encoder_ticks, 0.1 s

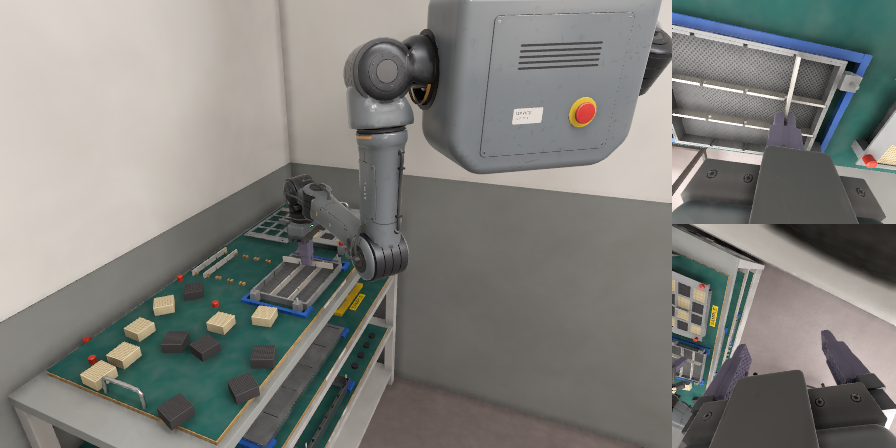R joints 121 22 -123 84 -73 30 149, 560 -173 399, 0 0 -100, 0 -100 0, 94. L joints -8 -2 17 107 9 -101 29, 359 356 55, -2 -4 -100, 82 -57 0, 2. Torso joints 535. Base. Camera -725 455 656, 90 -15 -41, -18 -98 -3
3425,2297,652,3007,1217,2394,3740,94,1961,2023,2247,3264,2155,898,2374,2,535,0,0,2048

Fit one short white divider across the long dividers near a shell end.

3425,2297,652,3008,1217,2394,3740,94,1961,2023,2247,3261,2155,902,2374,0,535,0,0,2048
